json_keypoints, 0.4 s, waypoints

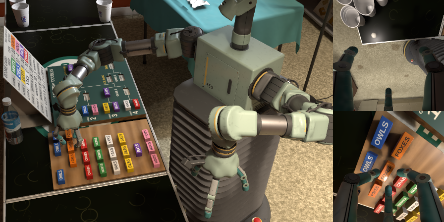R 559 -317 754, 0 -1 -100, -91 42 -1, 45, tips 0 -30 147, 26 15 147, -26 15 146. L 496 365 1043, 0 0 -100, 0 -100 0, 142, tips 0 82 147, 71 -41 147, -71 -41 147. Base. Camera 1122 836 1928, -52 -57 -63, -76 65 5
{"right": {"points": [558.4, -316.2, 874.4, 588.1, -330.8, 754.7, 529.7, -303.4, 754.2], "thumb": [0.0, -30.4, 146.7], "index": [26.0, 14.9, 146.5], "middle": [-26.4, 15.2, 146.4]}, "left": {"points": [496.0, 364.7, 1163.4, 495.8, 283.8, 1043.4, 495.7, 445.9, 1043.5], "thumb": [0.0, 82.0, 146.6], "index": [71.1, -41.0, 146.5], "middle": [-71.1, -41.1, 146.5]}, "base": [0.0, 0.0, 0.000]}

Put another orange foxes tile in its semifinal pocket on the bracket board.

{"right": {"points": [558.4, -316.2, 858.8, 585.8, -329.4, 739.1, 532.4, -304.9, 738.6], "thumb": [0.0, -25.4, 146.7], "index": [23.0, 12.9, 146.5], "middle": [-23.4, 13.2, 146.4]}, "left": {"points": [495.9, 364.5, 1163.5, 495.8, 283.6, 1043.4, 495.7, 445.7, 1043.6]}, "base": [0.1, 0.0, 0.000]}
